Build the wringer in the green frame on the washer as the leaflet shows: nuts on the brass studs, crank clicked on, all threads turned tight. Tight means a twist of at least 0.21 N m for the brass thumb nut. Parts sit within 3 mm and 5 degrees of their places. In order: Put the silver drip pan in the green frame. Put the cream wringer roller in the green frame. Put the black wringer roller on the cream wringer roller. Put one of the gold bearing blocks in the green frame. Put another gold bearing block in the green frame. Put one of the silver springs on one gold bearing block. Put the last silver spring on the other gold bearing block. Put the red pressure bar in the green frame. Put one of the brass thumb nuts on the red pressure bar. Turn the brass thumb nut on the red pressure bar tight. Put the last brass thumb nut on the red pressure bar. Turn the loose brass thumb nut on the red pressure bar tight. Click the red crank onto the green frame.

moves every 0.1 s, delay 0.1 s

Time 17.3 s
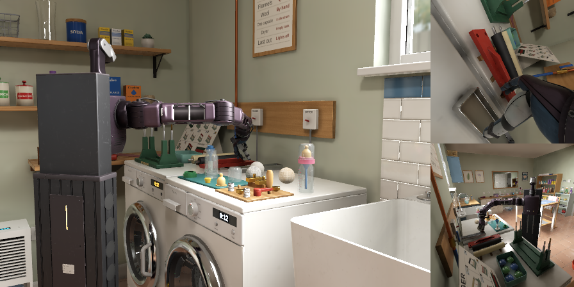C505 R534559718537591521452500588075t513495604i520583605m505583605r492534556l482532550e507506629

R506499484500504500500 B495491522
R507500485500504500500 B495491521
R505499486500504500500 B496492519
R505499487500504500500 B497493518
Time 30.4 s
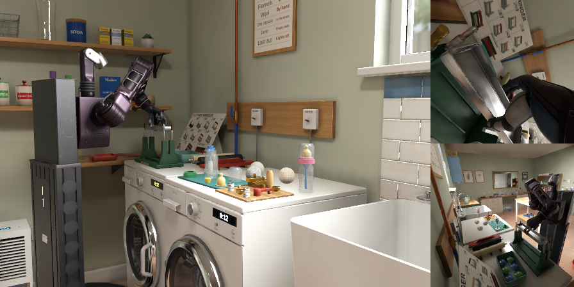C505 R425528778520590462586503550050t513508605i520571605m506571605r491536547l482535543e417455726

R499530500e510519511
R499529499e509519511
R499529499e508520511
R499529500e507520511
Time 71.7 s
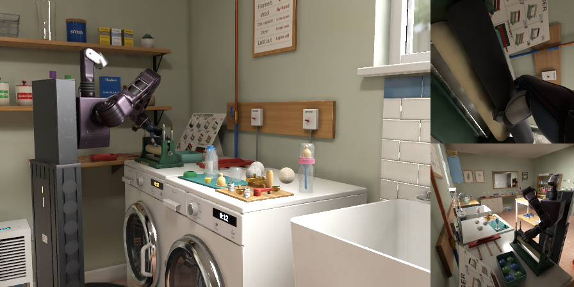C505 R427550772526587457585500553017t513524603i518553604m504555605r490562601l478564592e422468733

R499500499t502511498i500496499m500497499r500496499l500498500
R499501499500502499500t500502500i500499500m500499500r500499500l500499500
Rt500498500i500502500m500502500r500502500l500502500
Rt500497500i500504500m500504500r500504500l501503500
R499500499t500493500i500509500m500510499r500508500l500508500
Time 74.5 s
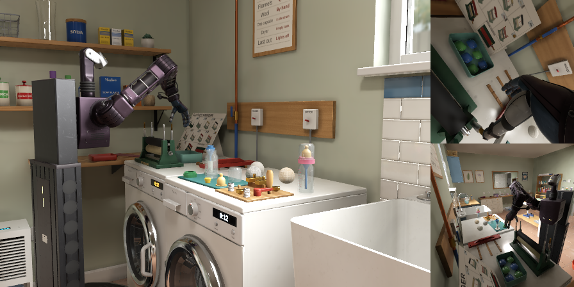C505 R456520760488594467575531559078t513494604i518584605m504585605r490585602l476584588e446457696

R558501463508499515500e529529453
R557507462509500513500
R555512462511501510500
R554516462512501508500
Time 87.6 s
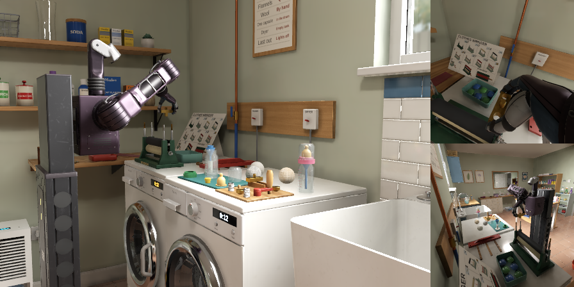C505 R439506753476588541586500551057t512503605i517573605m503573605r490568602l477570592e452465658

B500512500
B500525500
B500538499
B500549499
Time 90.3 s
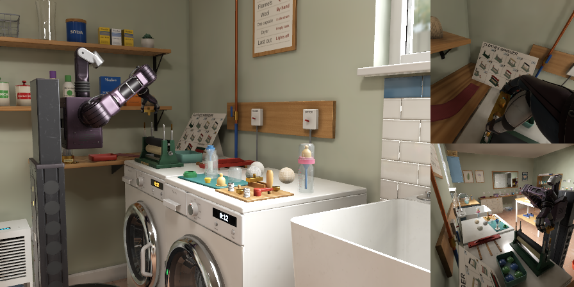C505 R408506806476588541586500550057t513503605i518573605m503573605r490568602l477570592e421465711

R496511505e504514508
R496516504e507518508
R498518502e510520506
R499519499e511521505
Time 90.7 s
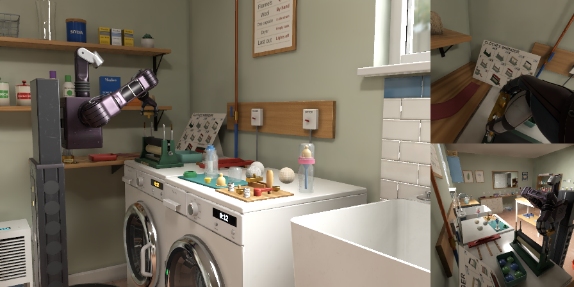C505 R408511807476588541586500550057t513503605i518573605m503573605r490568602l477570592e422470713

R500519499e510520504
R499519499e507517504
R499519500e507517503
R499519500e507520504
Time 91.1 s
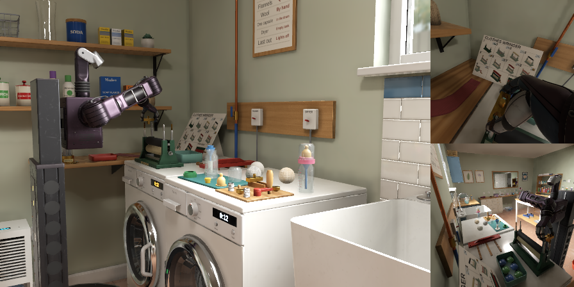C505 R408519807476588541586500550057t513503605i518573605m503573605r490568602l477570592e426478715

R499519499
R499519499
R499520499i499490499e505516502
R499519499e505521504
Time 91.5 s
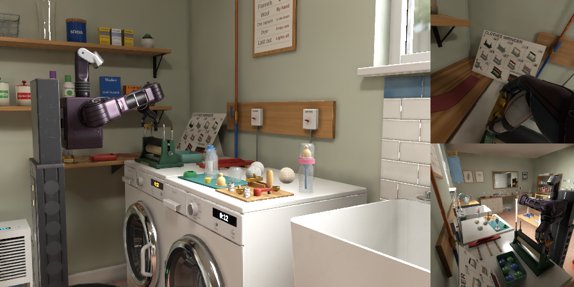C505 R408527807476588541586500550057t513503605i518573605m503573605r490568602l477570592e429484716

R499519499
R500518500
R499517500
R499515500
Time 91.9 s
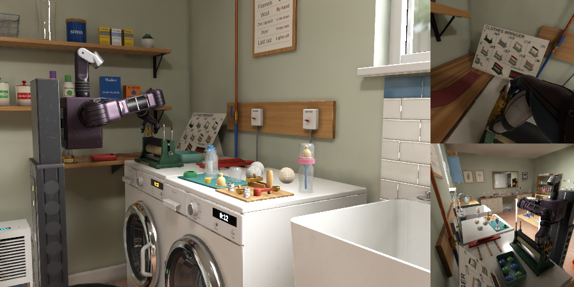C505 R408535807476588541586500550057t513503605i517572605m503573605r490568602l477570592e430492717

R499513499e503513500
R499508499
hold
hold
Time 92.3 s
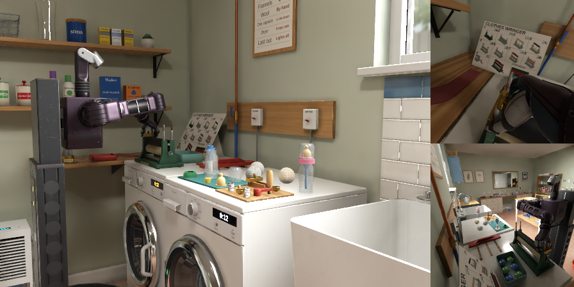C505 R407539807476588541586500550057t514503605i518572605m503573605r490568602l477570592e431496718

Rt500509500i500495500m500497500
Rt500499500i500499500m500499500
Rt500498500i500502500m500502500r500502500l500502500
Rt500496500i500504500m500504500r500505500l500505500
Rt499494500i500511500m500510500r500513500l500511497
Rt499494500i500509500r500513500l500510497
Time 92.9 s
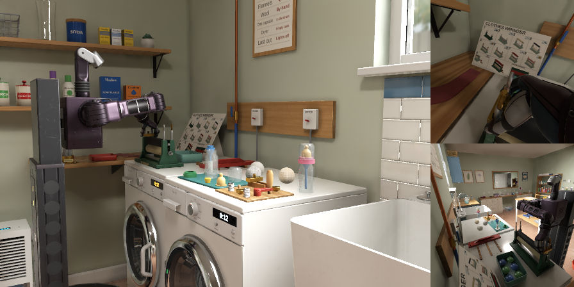C505 R408539807476588541586500550062t514500605i518575605m503575605r490570602l477572592e431496718

Rt499498500m500506500r500510500l500507497
Ri500501500
hold
Rt500501500i500499500
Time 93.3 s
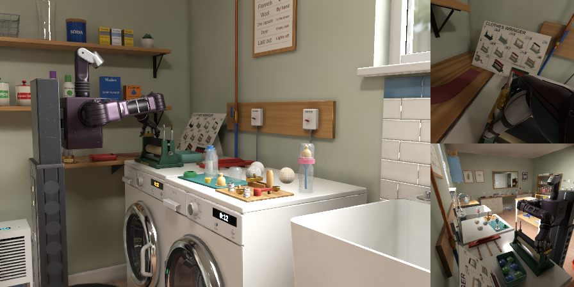C505 R407539807476588541586500550074t513496605i518583605m503583605r490583602l477581589e431496718

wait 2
R502491496t500498499i500502500m500502500r500502500l500503498
R505482491
R509475485499500498500t500498500
R513474479498499496500
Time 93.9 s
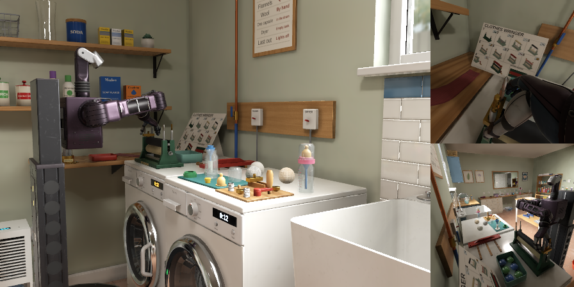C505 R409535805476588541586500550077t513495604i518584605m503584605r490584602l477582589e432494716

R522477469498498493500e518478472
R532481459498497490500e522470460
R538486452498496489500e523471452
R539490449498496488500e524480448
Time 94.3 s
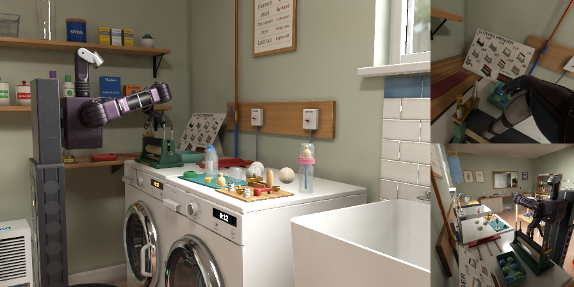C505 R420526791485591538584492553078t513494605i518585605m503585605r490585602l477582589e439485705

R540493448498497488500e523489445
R540495448498498488500e520493444
R540497449498498489500e516497442
R540498448498499489500e513500440
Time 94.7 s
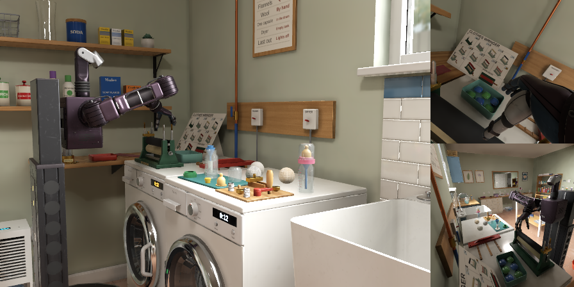C505 R437524770499593537580479557078t513494605i518585605m503585605r490585602l477582589e448479683

R540499448497499490500e508502441
R540500448497500490500e504504441
R539500449496501490500e501509443
R538501449496501491500e498515443
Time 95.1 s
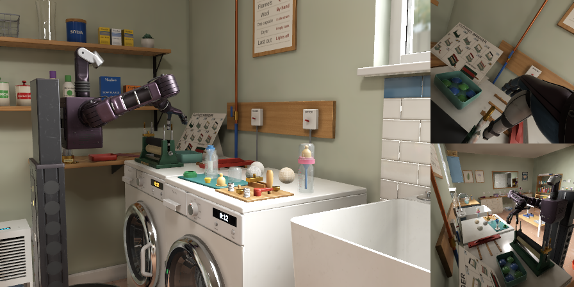C505 R454523749512593534575469558078t513494605i518585605m503585605r490585602l477582589e452480659

R538502449495501492500e494516445
R538503448494502492500e490515447
R538504448494503492500e486513452
R538505449494504493500
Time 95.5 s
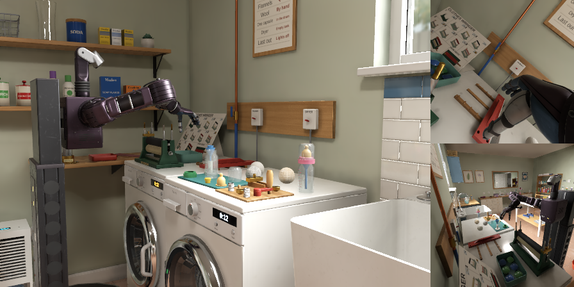C505 R470524727523593527573465559078t513494605i518585605m503585605r490585602l477583588e450486636

R538505449493504494500
R537506449492504495500
R536507448491504496500
R536509448491505497500e483511473
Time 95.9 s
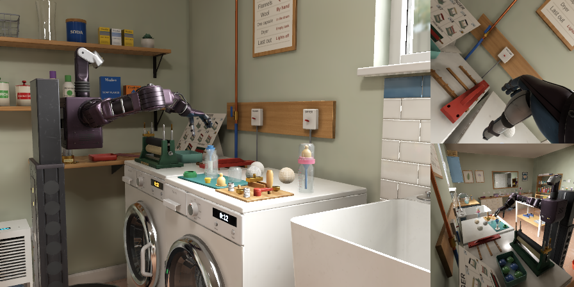C505 R486527706532593517573465559078t513494605i518585605m503585605r490585602l477583588e443492619

R536510447490505498500
R535511449490505499500
R535513448489505500500
R535515447489506500500
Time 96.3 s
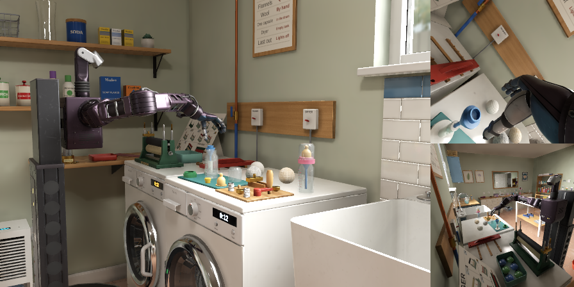C505 R501531684534594502576471558078t513494605i518585605m503585605r490585602l477583588e437497610

R534516448488506501500
R534517448488506503500
R533519448489505504500e502500502
R532521449489505504500e504497505
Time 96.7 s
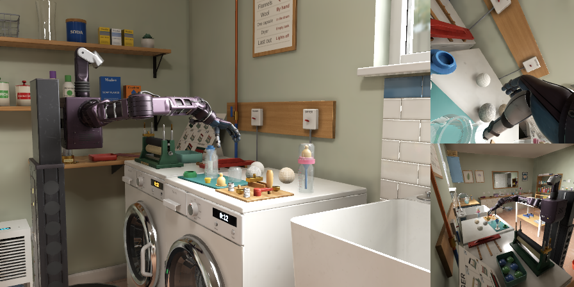C505 R515538661531594485581483556078t513494605i518585605m503585605r490585602l477583588e435500608

R531523449489504504500
R529523451490504504500
R526523455492503504500
R521520463493502502500
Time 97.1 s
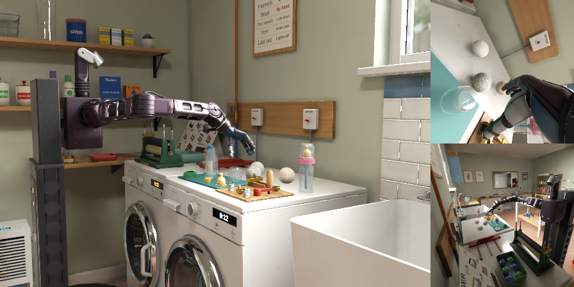C505 R528548640523593471585496553078t513494605i518585605m503585605r490585602l477583588e438500610

R516515472495502501500
R511511480497501500500
R506507488498500499500
R503504493
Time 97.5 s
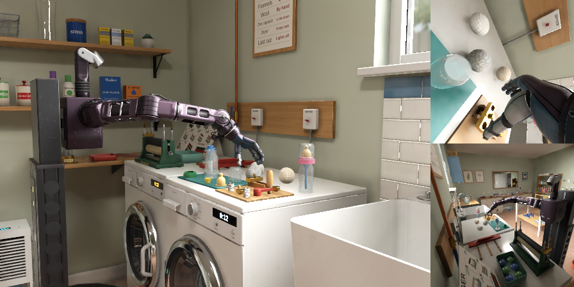C505 R534554629521591465586500551078t513494605i518585605m503585605r490585602l477583588e442502615

R501501496
hold
hold
hold
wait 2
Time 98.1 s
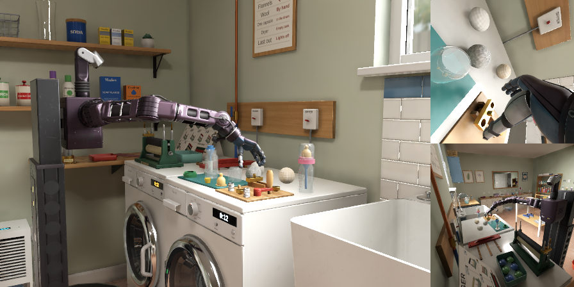C505 R535555627522591464586500551078t513494605i518585605m503585605r490585602l477583588e442502615

R498499502
hold
hold
hold
R501509497
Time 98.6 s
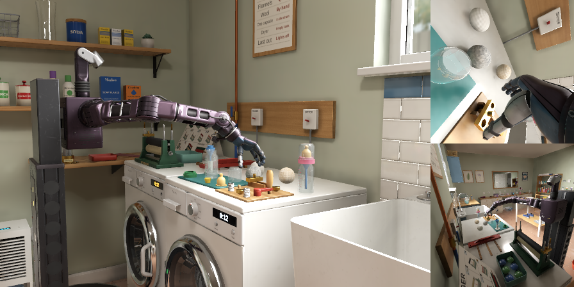C505 R535555627522591464586500551078t513494605i518585605m503585605r490585602l477583588e442502615

R504518494
R505523492
R504521492
R503518493
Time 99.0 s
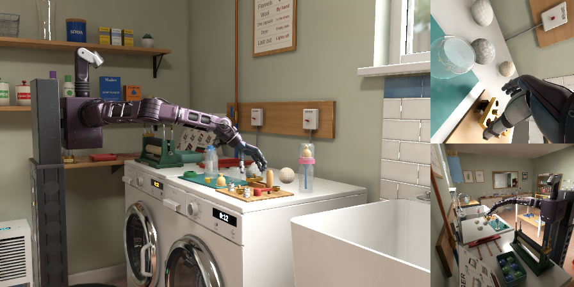C505 R536561625521591464586500551078t513494605i518585605m503585605r490585602l477583588e444505617

R502515495
R500509497
R499503499
hold
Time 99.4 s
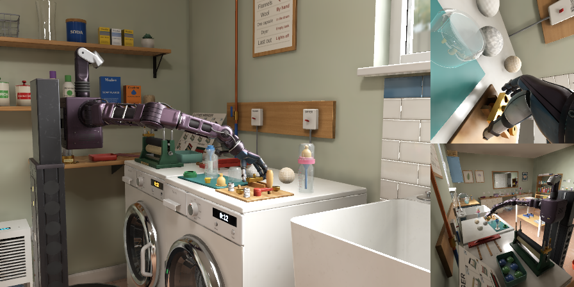C505 R538568622522591464586500551078t513494605i518585605m503585605r490585602l477583588e445509620

hold
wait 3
Rt500511500i500488500m500488500r500489500l500495502
hold
Rt500510499i500494500r500490500l500495502
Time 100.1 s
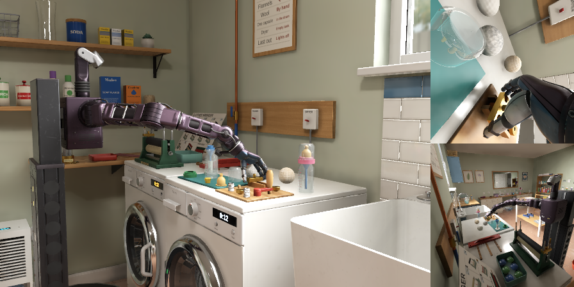C505 R538568622522591464586500551067t513499605i518578606m503579605r490579603l477580590e445509620

Rt500501500m500502500r500498500l499498501
Rt500507501i500498501m500502500
Rt500515501i500493501m500499500
hold
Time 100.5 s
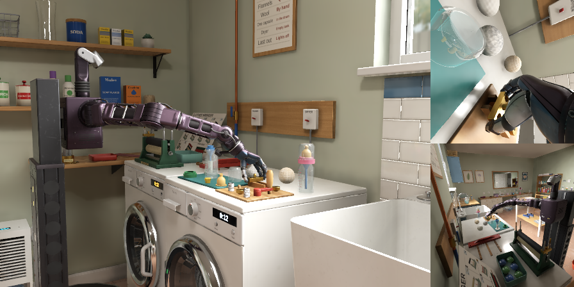C505 R538568622522591464586500551060t513504605i518576606m503577605r490574603l477576591e445509620

Rt501515499i500490500m500495500r500497500l500497500
Ri499489500m500494500
hold
Rt501515499i499489500r500498500l500499500
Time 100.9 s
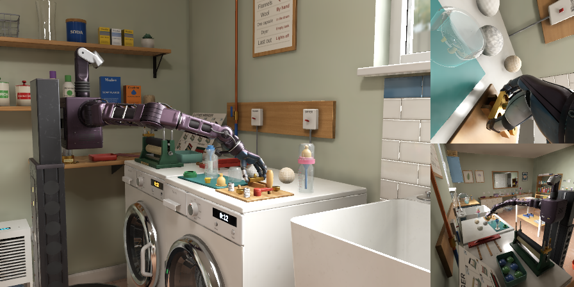C505 R538568622522591464586500551057t513506605i518576606m503576605r490572603l477573592e445509620

R498497501
R498489501
R498478501
R496468503
R492463508499500500500
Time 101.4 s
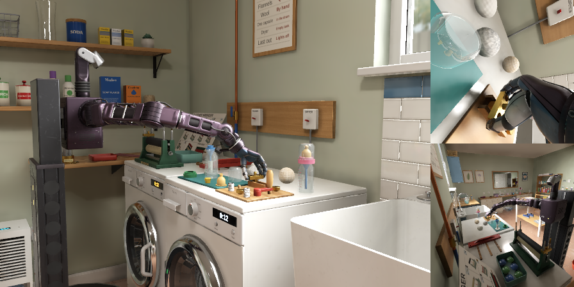C505 R538564622522591464586500551057t514506605i517575606m503576606r489571603l477572592e445507619

R484460520498500500500e488481486
R475459532498500500500e485481483
R468462541498500500500
R464466546498500500500t499516499
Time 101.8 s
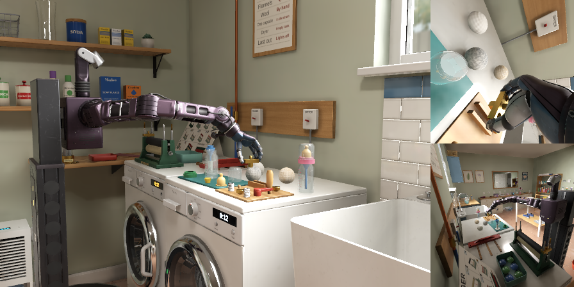C505 R533549629522590462586501552057t514506605i517575606m503576606r489571603l477572592e440500613

R463471549498500501500
R463473550498500501500
R462475552498500502500e503486507
R461477552e506483512
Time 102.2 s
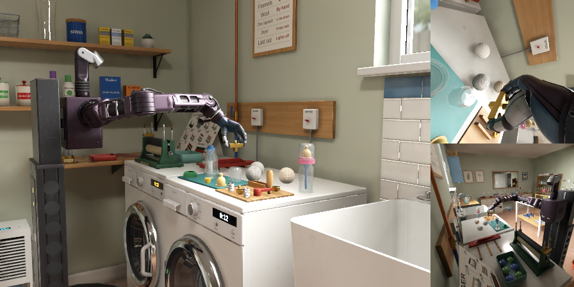C505 R518537648522589460586502551057t513506605i517575606m503576606r489571603l477572592e437497610

R461479552499500502500e508481516
R461480553e510479521
R461481554499501502500e510471527
R461482554e507461533
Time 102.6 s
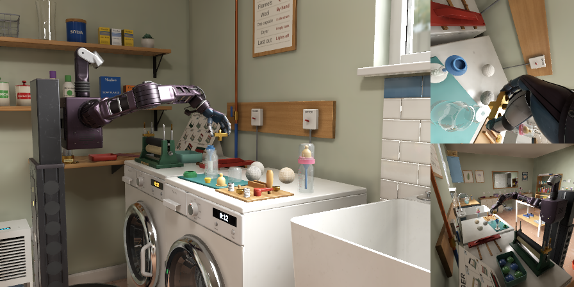C505 R503528668521589459586504551057t513506605i517575606m503576606r489571603l477572592e440489616

R461483554e501451538
R460484553500501501500e496448543
R459485552e492450547
R459486552501501501500e487454550
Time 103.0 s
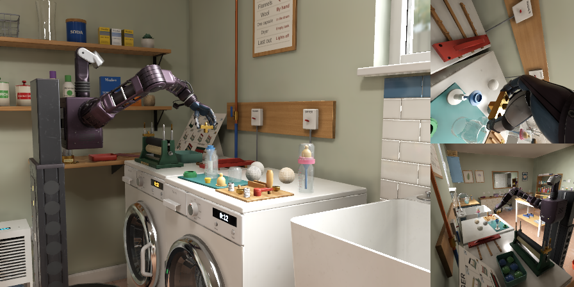C505 R488521690519589458586505550057t513506605i517575606m503576606r489571603l477572592e441471632

R459488552e486463550
R459490552502500500500e482467552
R459492552502500500500e482473552
R458494551502500500500e478477552
